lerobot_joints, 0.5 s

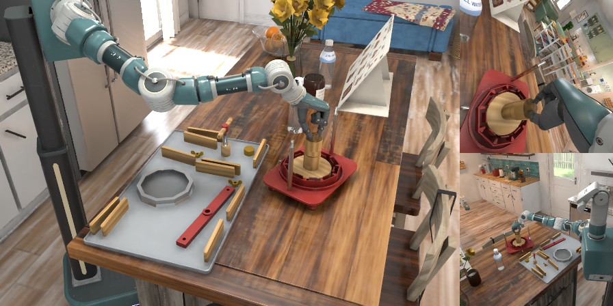R joints 53 52 -29 52 57 -57 -27, 667 -542 179, 6 -24 -97, 99 13 2, 7, tips 14 32 124, 17 63 125, 6 45 62, -10 43 56, -22 42 51. Torso joints 886. Base. Camera 79 -1581 904, 25 79 -56, 95 -31 -2
{"j1.pos": 53.1, "j2.pos": 51.6, "j3.pos": -29.5, "j4.pos": 52.4, "j5.pos": 57.0, "j6.pos": -57.3, "j7.pos": -26.9, "grip.pos": 8, "thumb_x.pos": 14.4, "thumb_y.pos": 31.8, "thumb_z.pos": 123.6, "index_x.pos": 16.6, "index_y.pos": 63.3, "index_z.pos": 125.0, "middle_x.pos": 6.3, "middle_y.pos": 45.2, "middle_z.pos": 62.3, "ring_x.pos": -10.0, "ring_y.pos": 43.2, "ring_z.pos": 56.1, "little_x.pos": -22.0, "little_y.pos": 41.8, "little_z.pos": 50.6, "t1.pos": 886.0, "forward.pos": 0.0, "left.pos": 0.0, "turn_left.pos": 0.0}

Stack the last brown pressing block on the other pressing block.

{"j1.pos": 53.0, "j2.pos": 51.5, "j3.pos": -29.5, "j4.pos": 52.1, "j5.pos": 57.0, "j6.pos": -57.0, "j7.pos": -27.0, "grip.pos": 0, "thumb_x.pos": 15.0, "thumb_y.pos": 38.7, "thumb_z.pos": 121.6, "index_x.pos": 16.7, "index_y.pos": 56.1, "index_z.pos": 122.9, "middle_x.pos": 6.3, "middle_y.pos": 44.8, "middle_z.pos": 62.5, "ring_x.pos": -10.3, "ring_y.pos": 42.6, "ring_z.pos": 55.9, "little_x.pos": -21.6, "little_y.pos": 41.9, "little_z.pos": 50.5, "t1.pos": 886.0, "forward.pos": -0.2, "left.pos": 0.2, "turn_left.pos": 0.0}
